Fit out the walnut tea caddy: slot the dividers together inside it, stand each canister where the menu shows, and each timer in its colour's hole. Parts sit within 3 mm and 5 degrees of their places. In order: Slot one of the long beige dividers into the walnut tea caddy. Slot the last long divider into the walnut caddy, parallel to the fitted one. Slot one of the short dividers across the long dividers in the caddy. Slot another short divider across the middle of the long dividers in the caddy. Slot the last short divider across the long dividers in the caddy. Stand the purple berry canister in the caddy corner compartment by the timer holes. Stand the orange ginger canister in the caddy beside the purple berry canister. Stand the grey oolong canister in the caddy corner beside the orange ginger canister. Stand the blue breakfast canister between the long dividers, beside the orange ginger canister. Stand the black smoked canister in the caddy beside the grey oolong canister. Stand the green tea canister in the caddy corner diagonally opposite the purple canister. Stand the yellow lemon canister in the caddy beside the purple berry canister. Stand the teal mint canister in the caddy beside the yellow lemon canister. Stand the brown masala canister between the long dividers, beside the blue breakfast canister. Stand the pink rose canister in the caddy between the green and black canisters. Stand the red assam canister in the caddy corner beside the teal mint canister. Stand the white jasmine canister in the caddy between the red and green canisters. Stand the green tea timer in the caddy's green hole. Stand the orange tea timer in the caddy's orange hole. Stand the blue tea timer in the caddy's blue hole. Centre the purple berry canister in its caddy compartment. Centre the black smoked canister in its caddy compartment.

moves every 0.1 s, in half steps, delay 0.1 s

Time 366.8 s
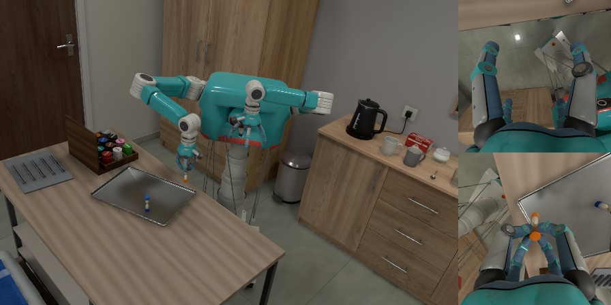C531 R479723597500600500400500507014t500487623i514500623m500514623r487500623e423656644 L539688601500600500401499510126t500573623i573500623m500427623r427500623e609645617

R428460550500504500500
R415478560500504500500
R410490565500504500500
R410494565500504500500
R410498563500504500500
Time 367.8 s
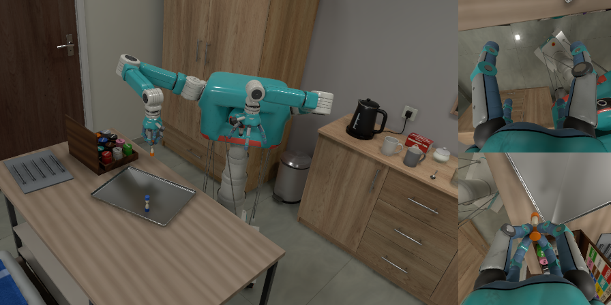C531 R434716628500600499401500514014t500487623i514500623m500514623r487500623e398656694 L539688601500600500401500510126t500573623i573500623m500427623r427500623e609645617

R410498565500506500500
R410496565
R410496563500504500500e509508586
R410498563502504500500e510514577
R410498563500504500500e515508569
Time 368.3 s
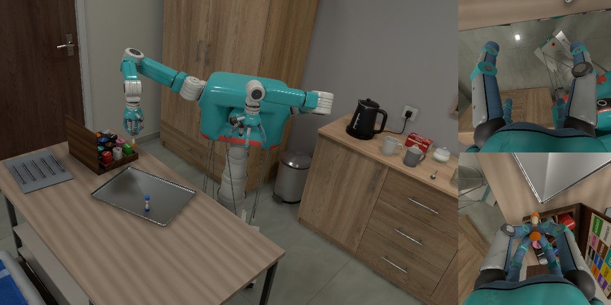C531 R409716644501600499402501518014t500487623i514500623m500514623r487500623e399657719 L539688602500600500401500510126t500573623i573500623m500427623r427500623e609645617

R410498563500504502500e516506562
R408496563500506502500
R410496563
R410498563500504500500
R410498563500504500500
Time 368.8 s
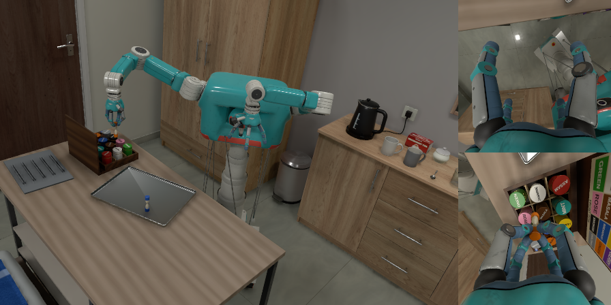C531 R385716661500600499402500522014t500487623i514500623m500514623r487500623e404658732 L539688602500600500401500510126t500573623i573500623m500427623r427500623e609645617

R410498563500504502500e509504519
R410498563500504502500e504506512
R410500563500504500500e501506504
R411506560500504500500e497502496
R422522553e495504491
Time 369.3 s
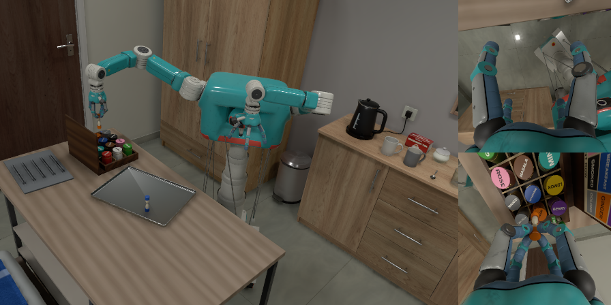C531 R360716677500600499403501526014t500487623i514500623m500514623r487500623e405659735 L539688602500600500401500510126t500573623i573500623m500427623r427500623e609645617

R437536543500502502500
R463554527
R485564512
R498552502
R502532500
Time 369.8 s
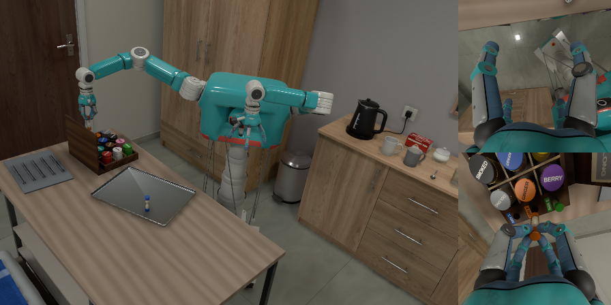C531 R349729685500600499404500527014t500487623i514500623m500514623r487500623e403660732 L539688602500600500401500510126t500573623i573500623m500427623r427500623e609645617

R502514500
R500504500
R500500502
hold
hold
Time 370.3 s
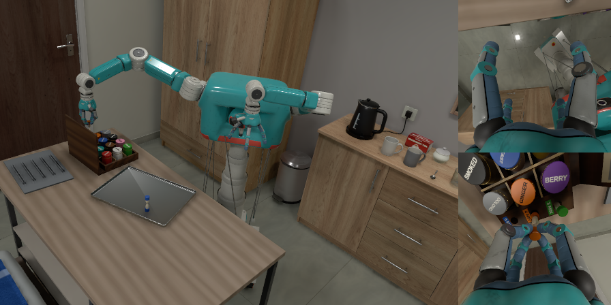C531 R349733685500600499404500527014t500487623i514500623m500514623r487500623e402660731 L539688602500600500401500510126t500573623i573500623m500427623r427500623e609645617

hold
R500498500
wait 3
R499498504491500493500
R499500506480500489500
R499504506476500487500
R499506506478500487500
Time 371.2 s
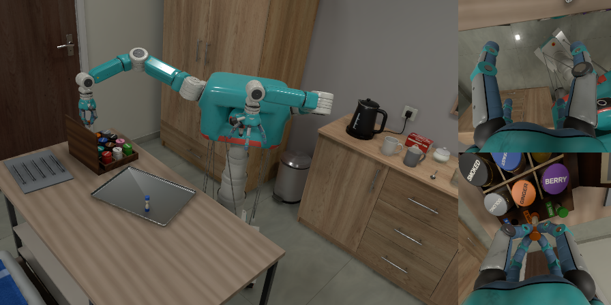C531 R349733685505599490404507527014t500487623i514500623m500514623r487500623e403662733 L539688602500600500401500510126t500573623i573500623m500427623r427500623e609645617

R499508504487500492500
R498510502
R500510500e498510500
R500508500
R500504502
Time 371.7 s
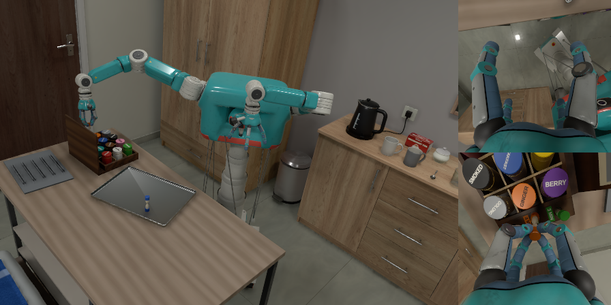C531 R348736685510598482405514526014t500487623i514500623m500514623r487500623e402665733 L539688602500600500401500510126t500573623i573500623m500427623r427500623e609645617

hold
hold
R500506502
R500514502
R500522500
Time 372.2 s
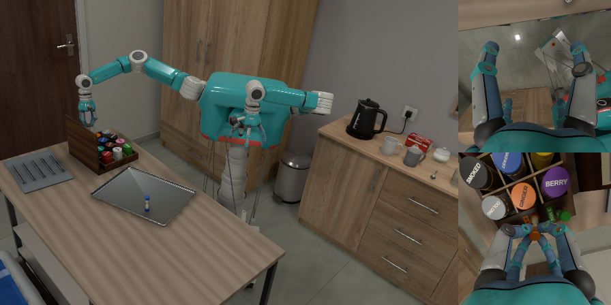C531 R348737686510598482405514526014t500487623i514500623m500514623r487500623e402665732 L539688602500600500401500510126t500573623i573500623m500427623r427500623e609645617

R502532502
R502536502
R502540502
hold
R494504499500500500500
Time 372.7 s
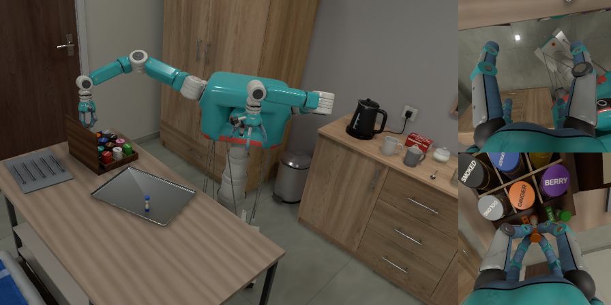C531 R348738686508598481404513526013t500488622i514500622m500514622r488500622e402665732 L540688602499600500401499510126t500573623i573500623m500427623r427500623e609645617

hold
hold
hold
hold
hold
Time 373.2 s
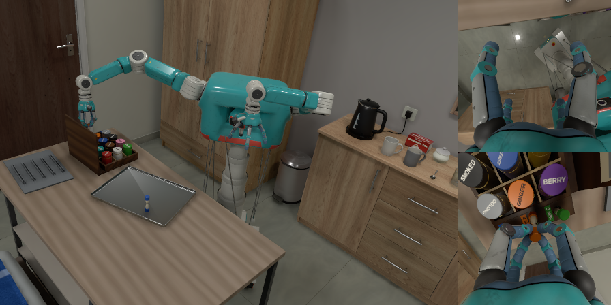C531 R347738686508598481404513526014t500487622i514500622m500514623r487500622e402665732 L539688602499600500401499510126t500573623i573500623m500427623r427500623e609645617

R500506500
R500504500
R500504500
R500502502
R500500502
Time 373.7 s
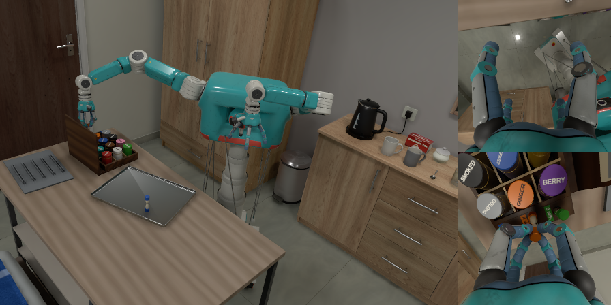C531 R347738686509598481404513526014t500487622i514500622m500514623r487500623e402664732 L539688602500600500401499510126t500573623i573500623m500427623r427500623e609645617

R500498502
R500496502
R500492502
R502486500504500501500
R504484497509500507500
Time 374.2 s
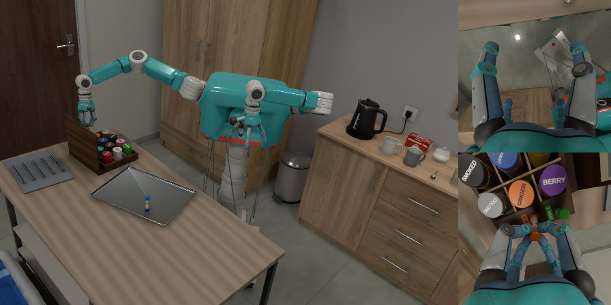C531 R347737686508598482404513526014t500487623i514500623m500514623r487500623e402664733 L539688602500600500401500510126t500573623i573500623m500427623r427500623e609645617

R505486495516500512500
R507490495520500515500
R507492495520500513500
R505494495518500512500
R504496497511500509500
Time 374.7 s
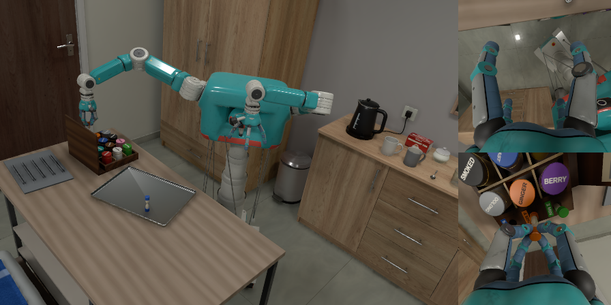C531 R349734685498600497404499527014t500487623i514500623m500514623r487500623e403660732 L539688602500600500401500510126t500573623i573500623m500427623r427500623e609645617

hold
hold
hold
hold
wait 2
R500502502
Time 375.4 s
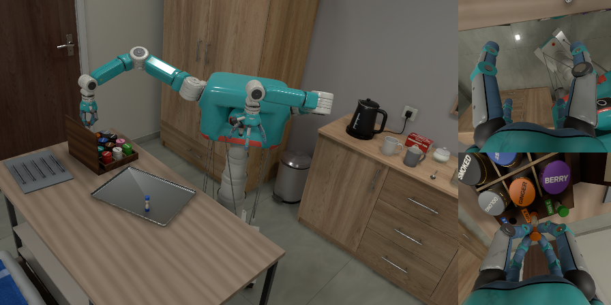C531 R349734685495600500404495527014t500487623i514500623m500514623r487500623e403660732 L539688602500600500401500510126t500573623i573500623m500427623r427500623e609645617

R500506502
R500508500
R500512500
R500512502
R500510502
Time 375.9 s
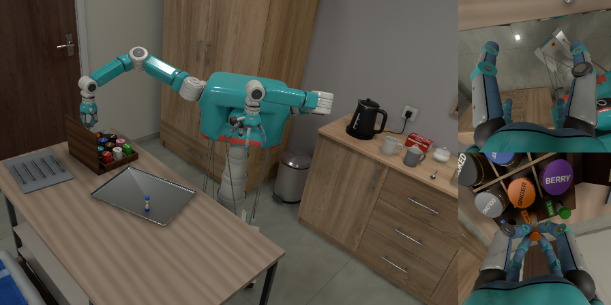C531 R349737685495600500404495527014t500487623i514500623m500514623r487500623e402660731 L539688602500600500401500510126t500573623i573500623m500427623r427500623e609645617

R500506500
hold
hold
hold
R500504502
R500512502
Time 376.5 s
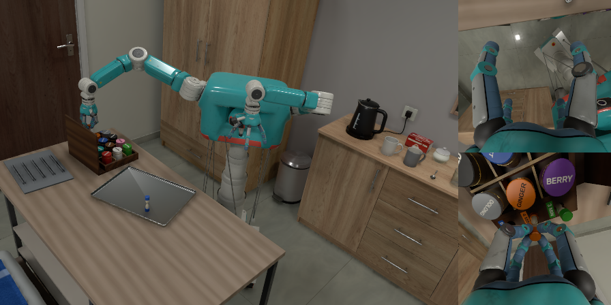C531 R349739685495600500404495527014t500487623i514500623m500514623r487500623e402660730 L539688602500600500401500510126t500573623i573500623m500427623r427500623e609645617

R500520502
R500524502
R500520500
R500514500
hold
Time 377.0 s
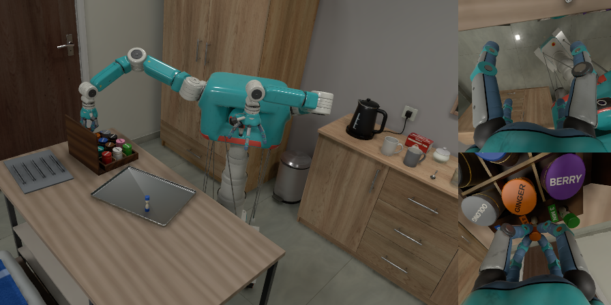C531 R349745685495600500404495527014t500487623i514500623m500514623r487500623e401660728 L539688602500600500401500510126t500573623i573500623m500427623r427500623e609645617

R502500502
hold
R500498502
Rt500507497i490499496m500491496r510499495
Rt500502499i496500499m500497499r504500499
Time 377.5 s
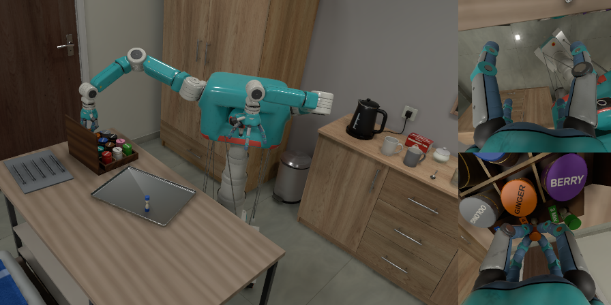C531 R349745685495600500404495527014t500487623i514500623m500514623r487500623e401660728 L539688602500600500401500510126t500573623i573500623m500427623r427500623e609645617

R500496502t500499500i501500500m500501500r499500500
Rt500498500i502500500m500502500r498500500
Rt500497499i503500499m500503499r497500499
Rt500496500i504500500m500504500r496500500
R500496500i503500500m500503500r497500500
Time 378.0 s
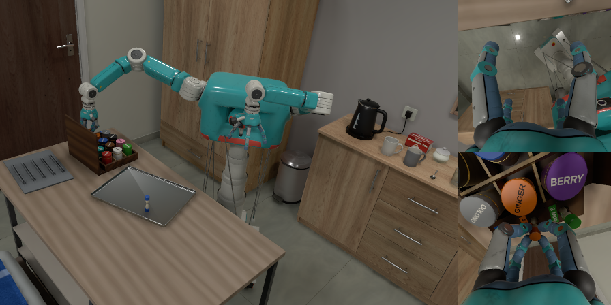C531 R349745685495600500404495527021t500483622i517500623m500518623r484500623e401660728 L539688602500600500401500510126t500573623i573500623m500427623r427500623e609645617

R500486500t500497500r497500500e501506508
R502472500t500497500i502500500m500502500r497500500
R507452495i502500500r497500500
R516440486
R540444464
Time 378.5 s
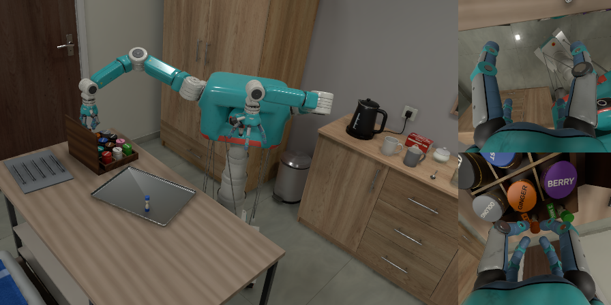C531 R350736683495600500404495527028t500479623i520500623m500521623r479500623e403660732 L539688602500600500401500510126t500573623i573500623m500427623r427500623e609645617

R563460443500502500500
R575476429500502498500e497498492
R579488425e491502481
R578496421e488500469
R580498421500502498500e485498460
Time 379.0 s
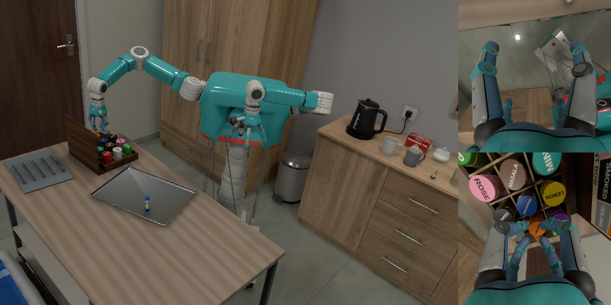C531 R370730665496600500404496528028t500479623i521500623m500521623r479500623e402659729 L539688602500600500401500510126t500573623i573500623m500427623r427500623e609645617

R578498419e483498452
R576498417
R574500417
R573498415500502498500
R574498417
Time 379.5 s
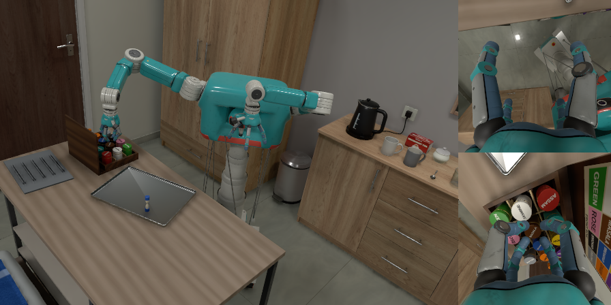C531 R390730643497600501404497529028t500479623i521500623m500521623r479500623e398658713 L539688602500600500401500510126t500573623i573500623m500427623r427500623e609645617

R571496416498502498500
R571498414
R569498412
R567498412
R565496411500502498500e517500403
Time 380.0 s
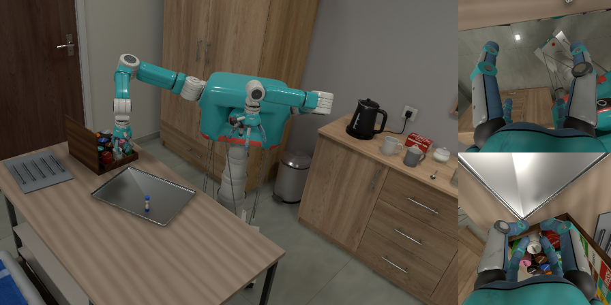C531 R409730619497600500405497530028t500479623i521500623m500521623r479500623e398658689 L539688601500600500401500510126t500573623i573500623m500427623r427500623e609645617

R565496411e525496404
R565498411e532500405
R562498409498500498500e538506406
R560498409498502498500 L500498502
R558496407
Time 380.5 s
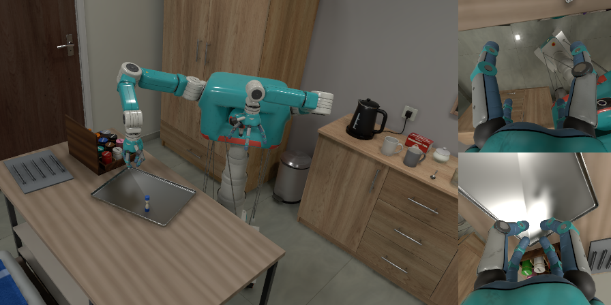C531 R426730594499600500405499532028t500479623i521500623m500521623r479500623e407659662 L539688601500600500401500510126t500573623i573500623m500427623r427500623e609645617

R558498407
R558500405
R556504408498502498500
R549514415
R539526428
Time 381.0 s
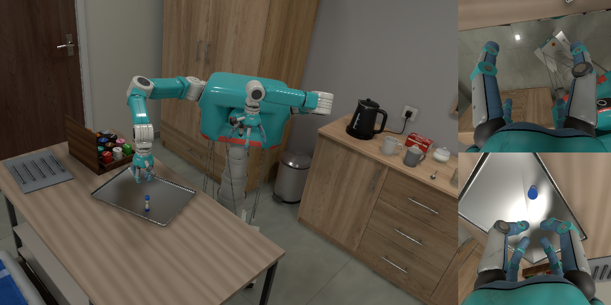C531 R441732569500600500406500533028t500479623i521500623m500521623r479500623e425666640 L539688601500600500401500510126t500573623i573500623m500427623r427500623e609645617

R524528456
R510522483
R501512496
R500504498
hold
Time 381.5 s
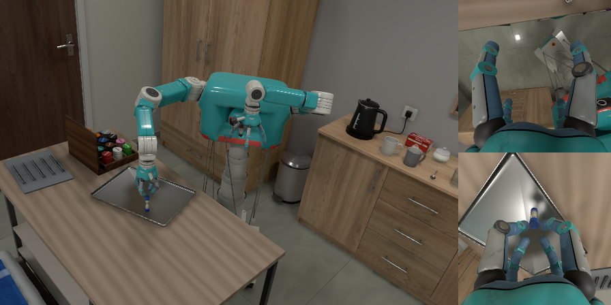C531 R445738563500600499406500533028t500479623i521500623m500521623r479500623e432671634 L539688602500600500401500510126t500573623i573500623m500427623r427500623e609645617

R500498502
hold
hold
hold
R500504502
R503512504
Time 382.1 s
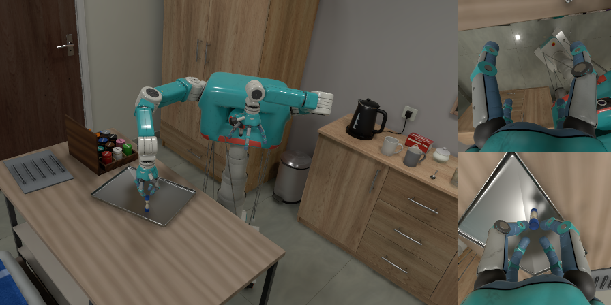C531 R445738563500600499406500533028t500479623i521500623m500521623r479500623e432671634 L539688601500600500401500510126t500573623i573500623m500427623r427500623e609645617

R503520504
R500526502502500500500t500503500i496500500m500496500r504500500
R500524502t500504500i495500500m500495500r505500500
R502516502t500504500i495500500m500495500r505500500
Rt500504500i495500500m500495500r505500500
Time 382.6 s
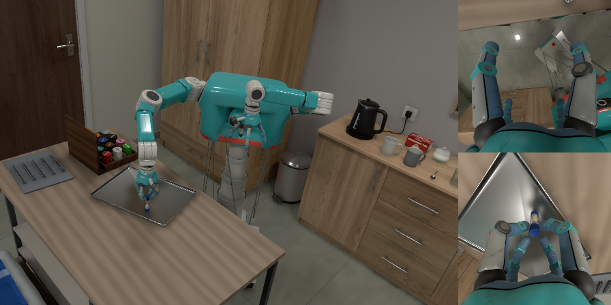C531 R445744563500600500406500533022t500482623i518500623m500518623r482500623e433675633 L539688601500600500401500510126t500573623i573500623m500427623r427500623e609645617

Rt500504500i495500500m500495500r505500500
Rt500504500i495500500m500495500r505500500
Rt500501500i498500499m500498499r502500499
R498496502t500503498i493500496m500493496r507500496
R498486502t500507496i488500493m500488493r512500493
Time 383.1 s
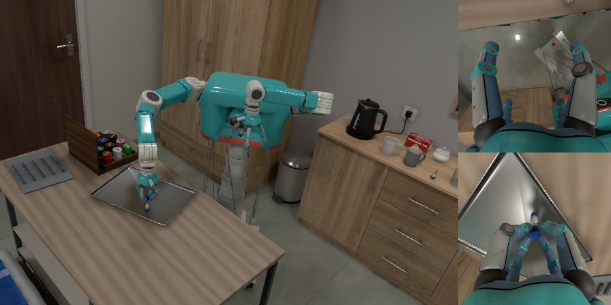C531 R445745563500600500406500533016t500485623i515500624m500514624r485500624e433675633 L539688601500600500401500510126t500573623i573500623m500427623r427500623e609645617

R500470502t500509495i486500492m500487492r514500492
R502442502i487500493m500488493r513500493
R502422502t500508496m500488494
R500412502e501452510
R495412509
